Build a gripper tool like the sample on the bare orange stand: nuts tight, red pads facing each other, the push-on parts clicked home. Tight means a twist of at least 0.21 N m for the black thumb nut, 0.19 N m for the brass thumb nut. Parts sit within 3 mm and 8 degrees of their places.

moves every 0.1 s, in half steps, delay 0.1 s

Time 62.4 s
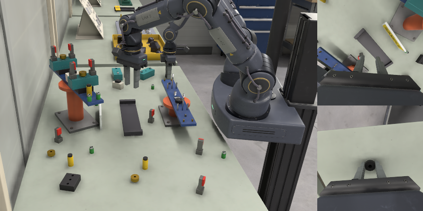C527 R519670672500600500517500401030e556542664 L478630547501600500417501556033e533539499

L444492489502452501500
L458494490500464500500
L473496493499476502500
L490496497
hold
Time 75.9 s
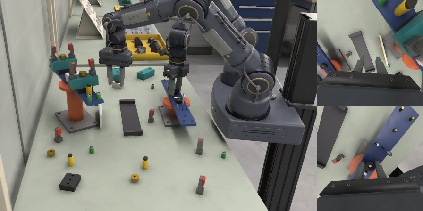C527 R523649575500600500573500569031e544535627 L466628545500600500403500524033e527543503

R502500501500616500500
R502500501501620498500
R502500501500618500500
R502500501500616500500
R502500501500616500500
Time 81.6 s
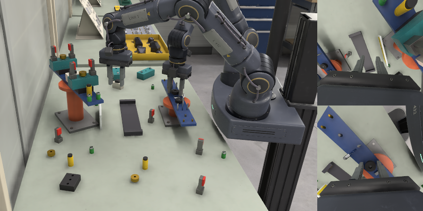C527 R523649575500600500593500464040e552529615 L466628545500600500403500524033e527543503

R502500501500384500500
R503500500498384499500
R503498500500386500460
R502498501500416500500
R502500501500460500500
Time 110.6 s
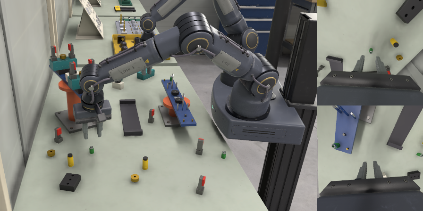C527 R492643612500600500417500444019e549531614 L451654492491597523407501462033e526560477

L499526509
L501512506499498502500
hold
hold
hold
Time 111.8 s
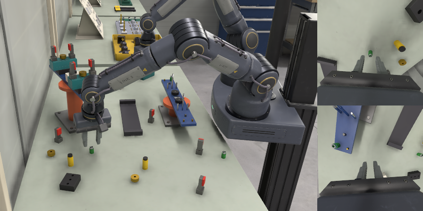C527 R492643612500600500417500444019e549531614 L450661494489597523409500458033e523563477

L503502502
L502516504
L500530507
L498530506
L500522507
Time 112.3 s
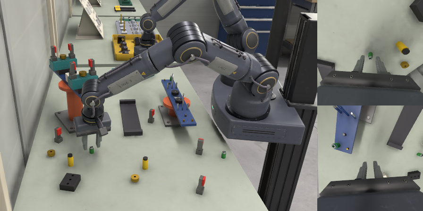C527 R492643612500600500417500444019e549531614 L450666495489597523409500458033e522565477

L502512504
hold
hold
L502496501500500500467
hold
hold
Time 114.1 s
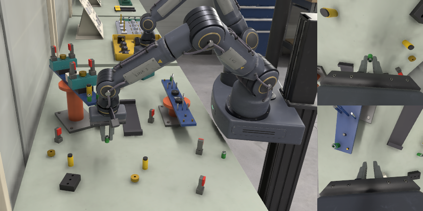C527 R492643612500600500417500444019e549531614 L466654493493597525403499475014e535552473

L614474498501526498500
L612474511501526498500
L610472525500528500500
L606472541500528500500
L599474554500526497500
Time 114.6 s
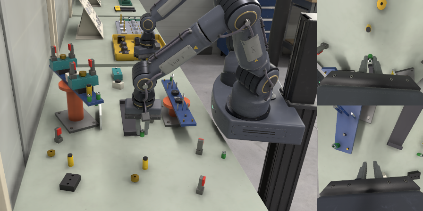C527 R492643612500600500417500444019e549531614 L496647494499597526400499500014e554538472

L590476564500526497500
L585478570500526500500
L580480570500526500500
L574486565501528498500
L560498553501522498500
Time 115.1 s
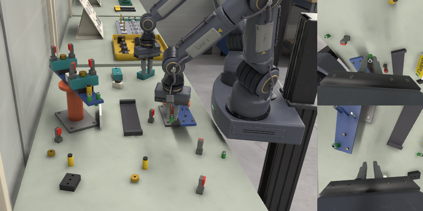C527 R492643612500600500417500444019e549531614 L520641511506597524403500524014e568528480

L542510537501512498500
L522514521
L507514507
L502510501
L502506501
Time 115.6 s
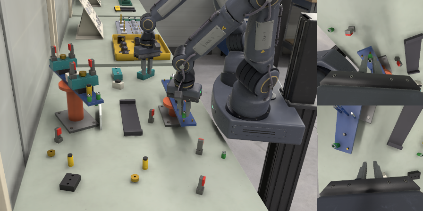C527 R492643612500600500417500444019e549531614 L529644520510597524406501535014e568527481

hold
hold
L501500498
hold
hold
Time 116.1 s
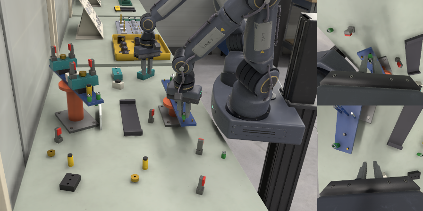C527 R492643612500600500417500444019e549531614 L529645520509597524406501535014e568528481

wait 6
L503500502
L505502503
L503504502
L502504501
L502506501
L503508500
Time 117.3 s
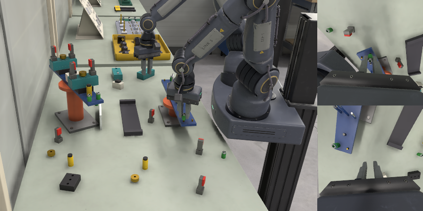C527 R492643612500600500417500444019e549531614 L529646520510597524406501535014e567528481

hold
L502500501
hold
hold
L502502501
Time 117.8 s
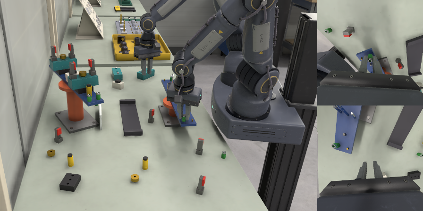C527 R492643612500600500417500444019e549531614 L529647520509597524406501534014e565529480

L502506501500500500510
L502504501500500500509
hold
hold
hold
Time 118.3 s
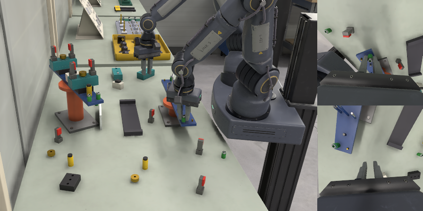C527 R492643612500600500417500444019e549531614 L529648520509597524406501534022e565529480

hold
L504498501499500502500
L503490500491500506500
L502482497481500509500
L502478497476500510500
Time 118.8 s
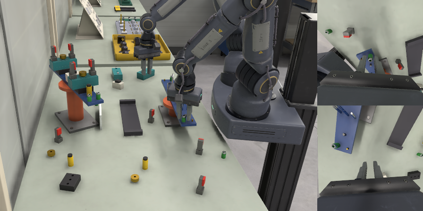C527 R492643612500600500417500444019e549531614 L529647520507598520406500534023e566528481

L501478498474500509500
L501482498478500507500
L501486498484500506500
L501490498492500504500
L503496500
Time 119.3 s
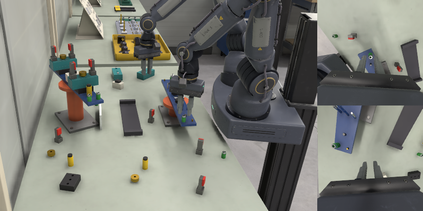C527 R492643612500600500417500444019e549531614 L529642519500600501406500535023e570525486

hold
L502500501500500500477
hold
hold
hold
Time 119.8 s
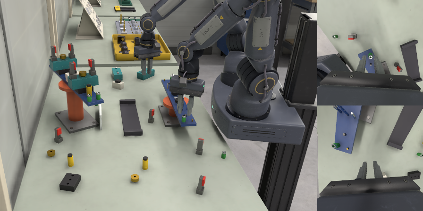C527 R492643612500600500417500444019e549531614 L529642519500600500406500534023e570525486

hold
hold
hold
L502504501
L502510501
L503514500
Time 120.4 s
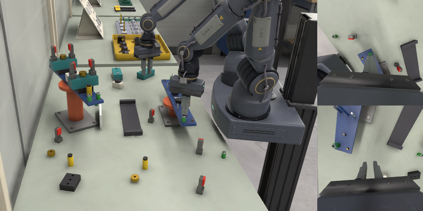C527 R492643612500600500417500444019e549531614 L529642519500600500406500534000e570525486

L503512500
L503510502
L503516502
R502500501 L503520500
L502520501
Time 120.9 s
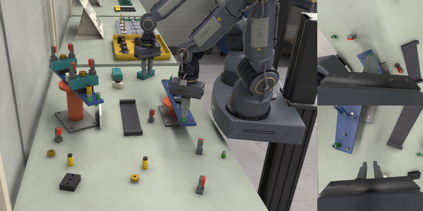C527 R492643612500600500417500444019e549531614 L529644519500600500406500535000e567526486

hold
hold
L503510500
L502500501
L502488501
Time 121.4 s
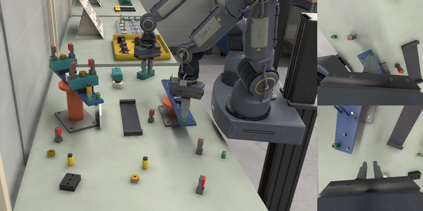C527 R492643612500600500417500444019e549531614 L529644519500600500406500534000e567526486

L503480502
L504484501
hold
hold
hold
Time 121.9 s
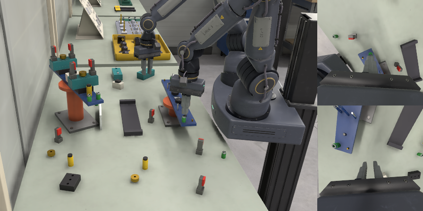C527 R492643612500600500417500444019e549531614 L529642519500600500406500535000e570525486

hold
hold
hold
L503500500
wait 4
L497498500
L482486504500492500500
L464476506500480500500
L450482508500462500500
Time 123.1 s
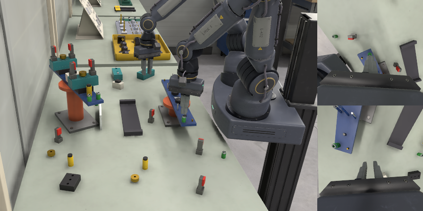C527 R492643612500600500417500444019e549531614 L527641519500600501405500532000e570525486

L443496511500446500540
L430506512499438502540
L417510512499436502540
L408510515500438500540
L405512516500438500540e421536510
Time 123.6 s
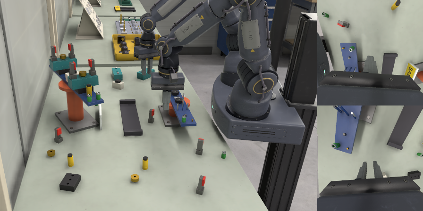C527 R492643612500600500417500444019e549531614 L510640522500600500401500485000e557529487

L414512514500442500529
L423510511499448502500
L441506510499462502500
L460504508499474502500
L479502505500486503500
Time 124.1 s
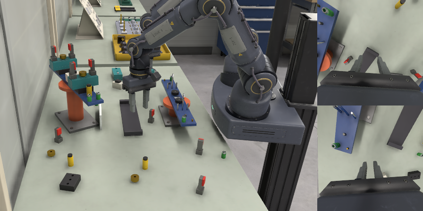C527 R492643612500600500417500444019e549531614 L487643525501600500421501439043e540537491

hold
hold
L503498500500500500500
hold
B500500501
B500499508
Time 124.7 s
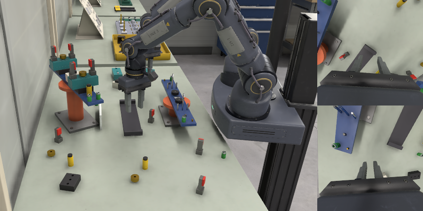C527 R492643612500600500417500444019e549531614 L484643525500600500425500434043e538538492

B499496520
B498494535
B498492548
B498490558
B497488565
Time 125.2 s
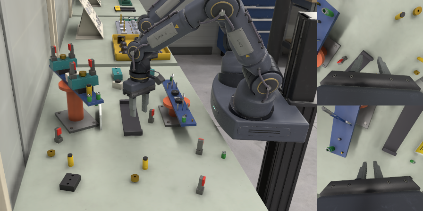C527 R489643603500600500423500436019e546531611 L490643516500600500432500427043e546538488

B497487572
B497488573
B498488572
B498489565
B498490559
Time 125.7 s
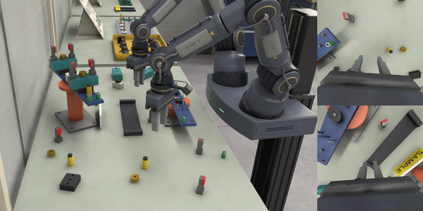C527 R485643578500600500442500419019e538531600 L509643494500600500453500412043e570538481

B498492548
B498494535
B499496521
hold
hold
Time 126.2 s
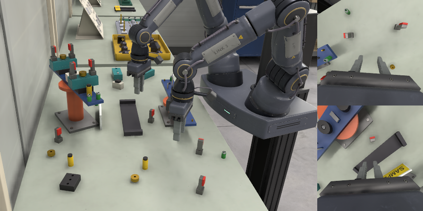C527 R486643562500600500456500410019e535531592 L523643483500600500468500405043e586538481

hold
hold
R475502514500488500510 L476506485500496500500
R447506526500474500500 L450514467500492500500
R424510537500466500500 L429520454500488500500
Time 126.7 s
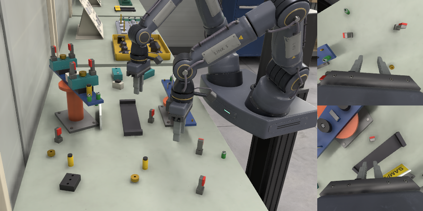C527 R484643563500600500459500409019e533532593 L521644482500600500469500405043e584539480

R413512543500460500500 L420522448499486502500
R406512546500456500500 L416526445499486502500
R402512548500452500500 L417530444500484500500
R402516548499448502500 L424540448500484500500
R409522545499446502500 L437548457499486502500
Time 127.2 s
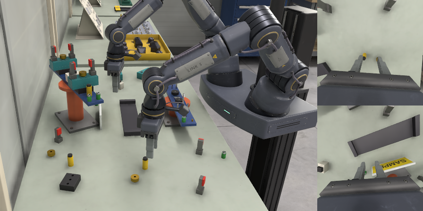C527 R459647574500600500496500400029e517541599 L499651467500600501482501402043e567555476

R421530539500450500500 L460550474497488500500
R435538532500458500500 L482546487497492500500
R460542521499470502500 L495532497
R483540510499480502500 L500514500
R495528504
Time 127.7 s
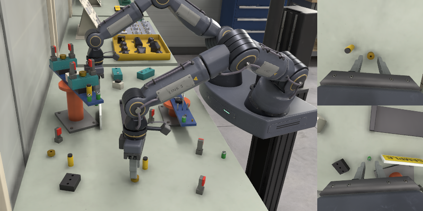C527 R439656583501600500537500407029e503556605 L489663460501600500491500400043e557569476

R499514502 L503500500
hold
hold
hold
R503498500500498500500
hold
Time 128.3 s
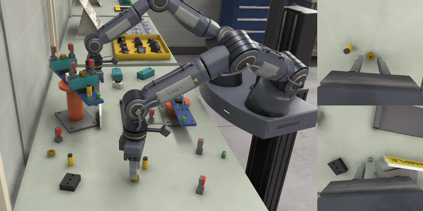C527 R438660584500600500541500409029e501559605 L489664460500600500490500400043e557569476

L504498501
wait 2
L502498501
hold
R502502501
R502512501
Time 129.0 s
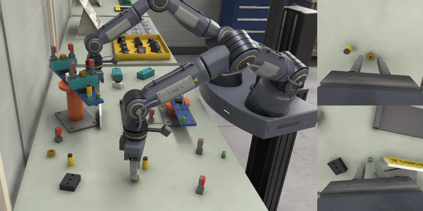C527 R438660584500600500542500409029e501559605 L489664460500600500490500400043e557569476

R504524501
R504524501
R503518500
R503510500
hold
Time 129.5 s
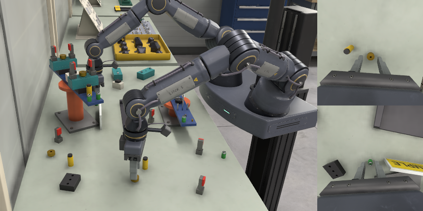C527 R439665584500600500542500409029e500562604 L489664460500600500490500400043e557569476

hold
R502496501500500500471
hold
R502498501
hold
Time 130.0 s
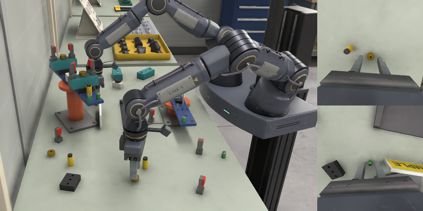C527 R439666584501600500542500409029e500562604 L489664460500600500490500400043e557569476

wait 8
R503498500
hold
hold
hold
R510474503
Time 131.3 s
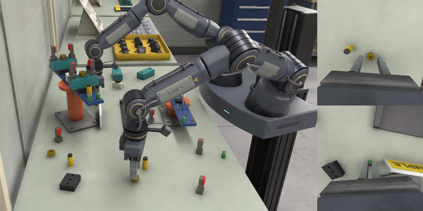C527 R439666584501600500542500409011e500562604 L489664460500600500490500400043e557569476

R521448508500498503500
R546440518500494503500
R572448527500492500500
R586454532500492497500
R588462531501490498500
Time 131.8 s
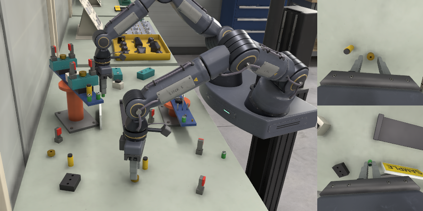C527 R448655587499600500545500411012e508548609 L489664460500600500490500400043e557569476

R592468533501490498500
R594472533501490498500
R593474535500492500500
R595474536500492500500
R593474535501492498500
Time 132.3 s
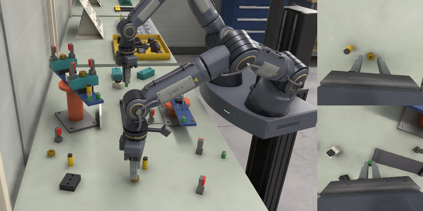C527 R473646596499600500553500415011e524532619 L489664460500600500490500400043e557569476

R594474533501492498500
R596476534501492498500
R593478535500492497500
R589480534498490499500
R583486532500490500500
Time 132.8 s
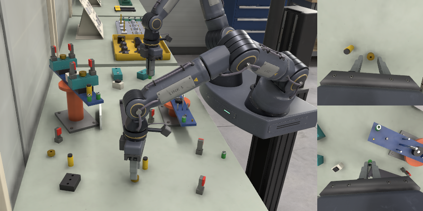C527 R498640605500600500559500419011e544523632 L489664460500600500490500400043e557569476

R564498524501494498500
R546508515501496498500
R524514507
R509514504
R502512501
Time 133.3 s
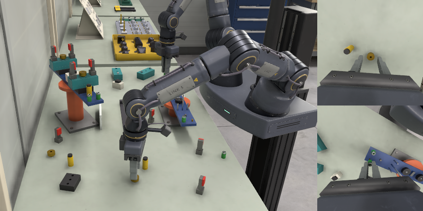C527 R513640611500600500564500423011e554522641 L489664460500600500490500400043e557569476

R502506501
R502502501
hold
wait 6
R500500500
R497502500
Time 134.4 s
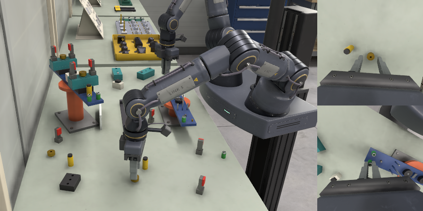C527 R513642611500600500564500423011e552522639 L489664460500600500490500400043e557569476

R499504502
R502506501
R503508500
R502508501
hold
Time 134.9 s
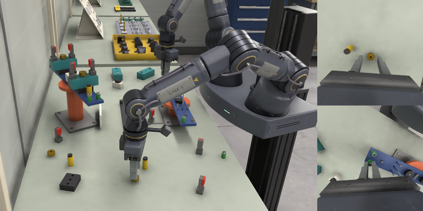C527 R513644611500600500564500423011e551522638 L489664460500600500490500400043e557569476

hold
R503500500
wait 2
R502508501
R502516501
R502518501
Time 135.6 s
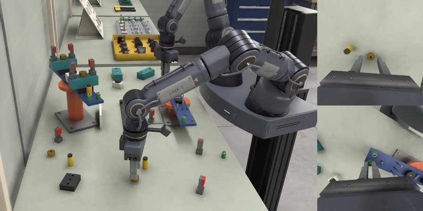C527 R513645611500600500564500423011e549522637 L489664460500600500490500400043e557569476

R504522501
R504522501
R504520501
R504508501
R504496501
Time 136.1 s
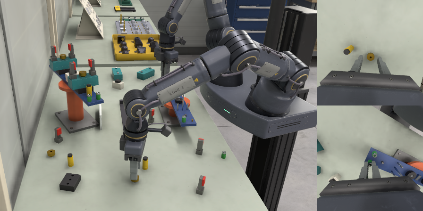C527 R512646611500600500564500423010e548522637 L489664460500600500490500400043e557569476

R504494501
hold
hold
hold
R503498500500500500500
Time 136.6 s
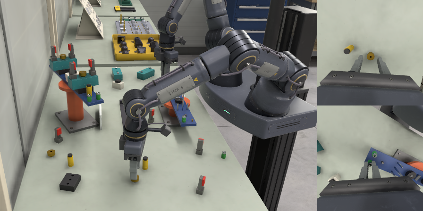C527 R512646611500600500564500423010e549522637 L489664460500600500490500400043e557569476

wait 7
R502498501500500500510
R502498501500500500509
hold
hold
hold
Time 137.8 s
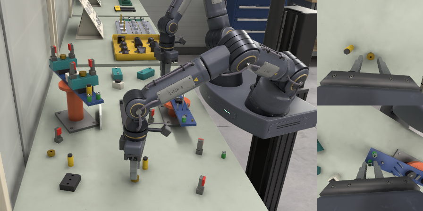C527 R513645611500600500564500423019e549522637 L489664460500600500490500400043e557569476

R496482502500498500500
R485456507500494500500
R458454517500488500500
R427472529500484500522
R408496535500482500500
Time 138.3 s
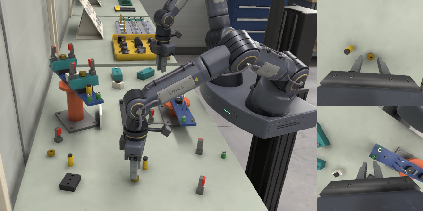C527 R506638614500600500569500427019e553522640 L489664460500600500490500400043e557569476

R404510537500482500500
R403516539500482500500
R403520539500482500500
R407524537500482503500
R407528537500482503500
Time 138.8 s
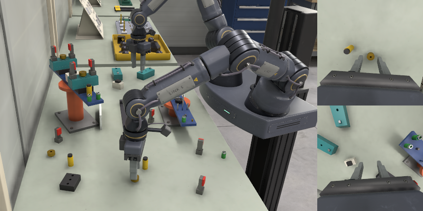C527 R479642624501600500580499440041e536527634 L489664460500600500490500400043e557569476

R413534536500482503500
R421544532499484502500
R441548524500488500500
R466548513502492501500
R488536503500494503500
